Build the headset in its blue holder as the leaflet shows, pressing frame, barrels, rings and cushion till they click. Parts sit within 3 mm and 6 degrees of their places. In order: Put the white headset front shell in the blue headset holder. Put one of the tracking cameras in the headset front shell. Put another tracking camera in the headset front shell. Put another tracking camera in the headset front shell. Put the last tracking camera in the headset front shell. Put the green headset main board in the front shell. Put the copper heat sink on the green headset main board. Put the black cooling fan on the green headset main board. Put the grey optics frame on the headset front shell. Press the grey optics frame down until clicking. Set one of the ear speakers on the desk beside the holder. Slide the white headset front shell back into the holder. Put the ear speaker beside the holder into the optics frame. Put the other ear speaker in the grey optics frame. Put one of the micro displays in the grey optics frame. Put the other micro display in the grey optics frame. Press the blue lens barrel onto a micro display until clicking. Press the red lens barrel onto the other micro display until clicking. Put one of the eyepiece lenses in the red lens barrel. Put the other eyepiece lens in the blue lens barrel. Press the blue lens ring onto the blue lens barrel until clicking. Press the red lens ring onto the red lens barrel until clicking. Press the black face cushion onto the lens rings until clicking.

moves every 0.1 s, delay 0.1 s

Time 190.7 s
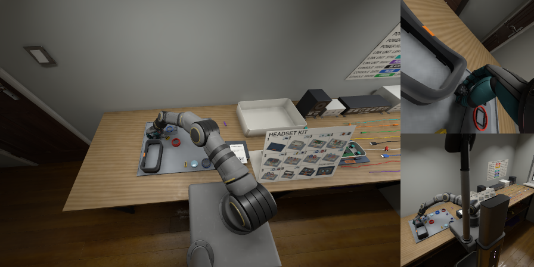C554 R427681371500600500400500507028t513519605i517559605m503560605e503599322 E495555

Rt500505500i500495500m500495500
Rt500504499i500498499m500499499
Rt501510497i500495498m500498499
R501500500t501516495i500491497m500496498
Rt501516495i500490497
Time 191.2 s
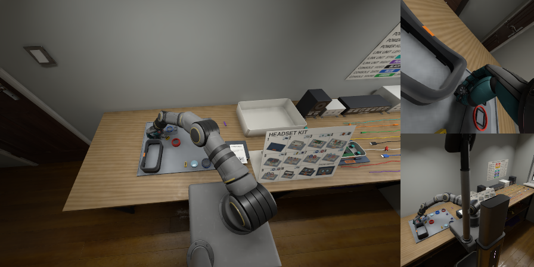C554 R427681371500600500400500507023t513522605i518557605m503557605e503599322 E495555

Rt501516495i500489497m500494498
hold
Ri499489497
hold
hold
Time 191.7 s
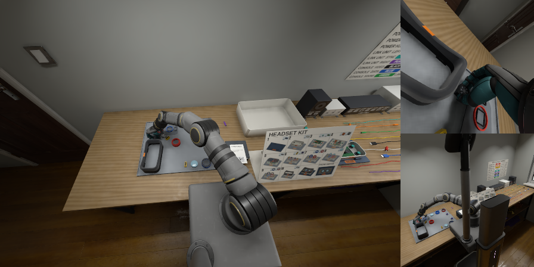C554 R427681371500600500400500507021t513523604i518556605m503557605e503599322 E495555

R501492500
R501484500
R501471500
R501460500
R501452500
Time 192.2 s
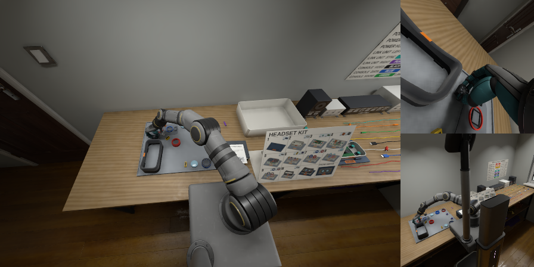C554 R427676371500600500400500507021t513523604i517556605m503557605e503596322 E495555

R501451500
R502463500
hold
hold
hold
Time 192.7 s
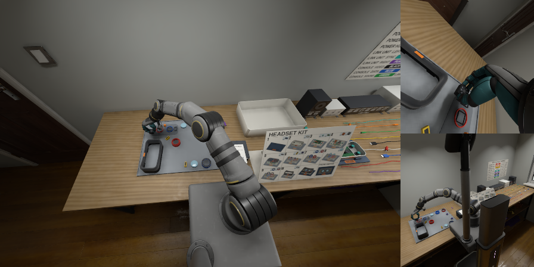C554 R427662371500600500400500507021t513523604i517556605m503557605e505587320 E495555

hold
hold
hold
B499494500
B497483500
B495470500
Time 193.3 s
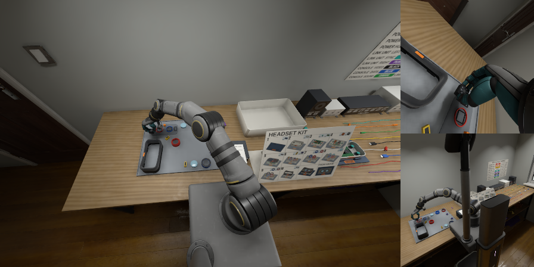C554 R428662371500600500400500507021t513523604i517556605m503557605e505586320 E495555

B492460499
B491451499
B490443499
B489438500
B488435499
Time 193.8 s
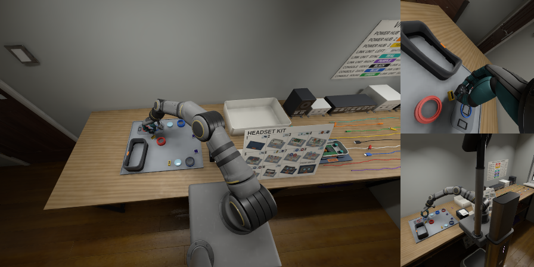C554 R428662371500600500400500507021t513523604i517556605m503557605e502586320 E495555

R500499499 B488436499
B489438499
B490443500
B491451500
B492460499
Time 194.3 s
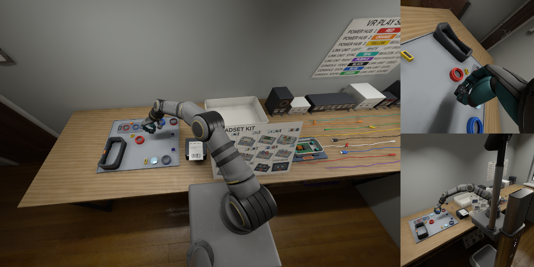C554 R427662371500600500400500507021t513523604i517556605m503557605e501586320 E495555

B494471499
B497483500
hold
hold
hold
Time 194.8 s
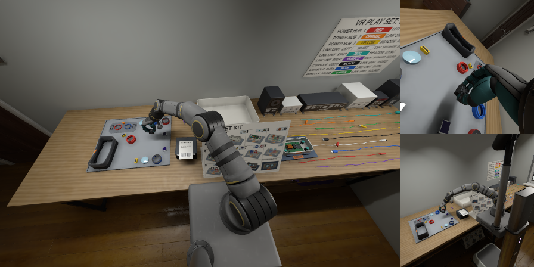C554 R427662371500600500400500507021t513523604i517556605m503557605e505586320 E495555

hold
hold
R523487506500504500500
R545475512500508500500
R564464518500511500500
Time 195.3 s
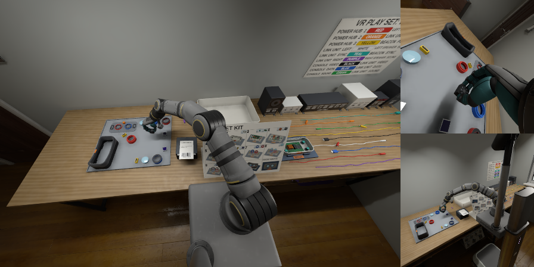C554 R430660372500600500400500509021t513523604i517556605m503557605e506585320 E495555

R571460519500513500500
R573459519500513500500
R574459519499513500500
R575459519499513500500
R575459520499513500500
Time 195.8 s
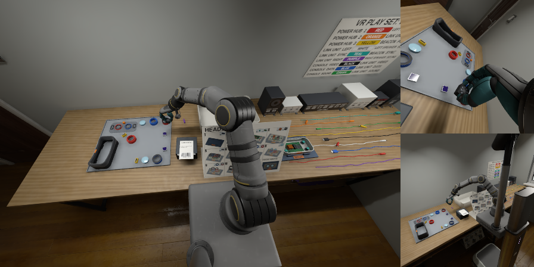C554 R456645379499600501403499525021t513523604i517556605m503557605e522568317 E495555

R577462519499513500500
R579467517499514500500
R582477513499514499500
R583485509500514499500
R585492506500514499500
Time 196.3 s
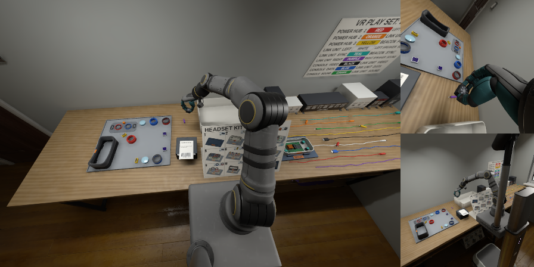C554 R486632386499600500409499542021t513523604i517556605m503557605e535558309 E495555

R586496505500515500500t500515496m501493498
R586499504500515500500
R586500504499515500500
R586500503499514500500
R587500501499514500500
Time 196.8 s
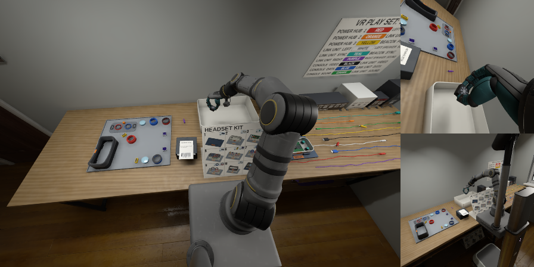C554 R519631387499600501420499560021t512522604i517556605m504556605e545554302 E495555

R587500498500514500500
R586501494500515500500
R585501491500515500500
R585501487500515499500
R585500485500515499500
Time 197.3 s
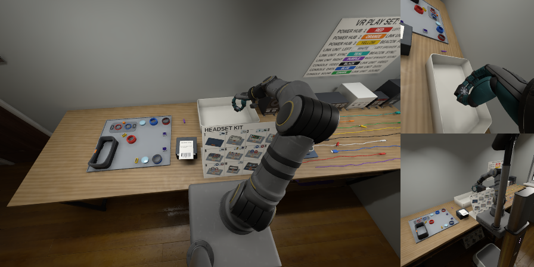C554 R553631386499600500433499574021t512522604i517556605m504556605e554554299 E495555

R585500484500515500500t502516495
R585500484500514500500
R585501484500514500500
R584502482499515500500
R583502478499515500500
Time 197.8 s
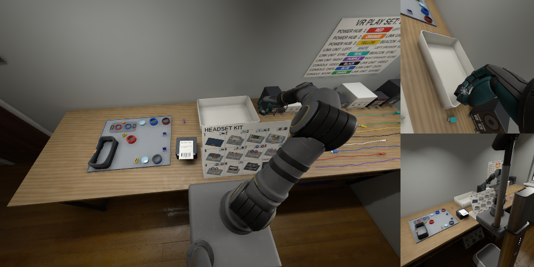C554 R585632379499600501448499586021t512522604i517556605m504556605e562557296 E495555

R581503474500516499500
R580504471500516499500
R579505468500516499500
R579505467500516500500
R579505466500516500500
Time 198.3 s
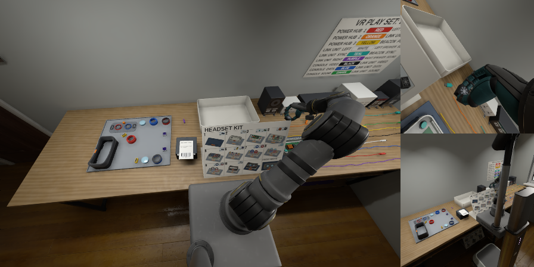C554 R617633369499600500468499595021t512522604i517556605m504556605e572563295 E495555

R577508466500516500500
R571521469500514500500
R561536473500511499500
R543556482500507499500
R524570490500504499500
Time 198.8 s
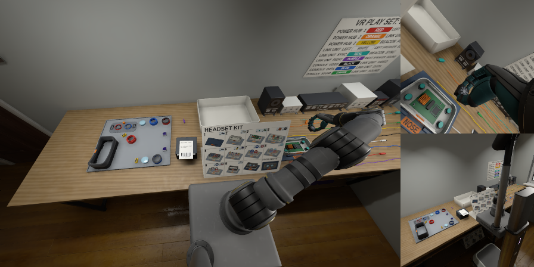C554 R645640357499600500486499599021t512522604i517556605m504556605e585575293 E495555

R510580495
R503581499t503516495m500494497
R500570500
R499556500
R499537500
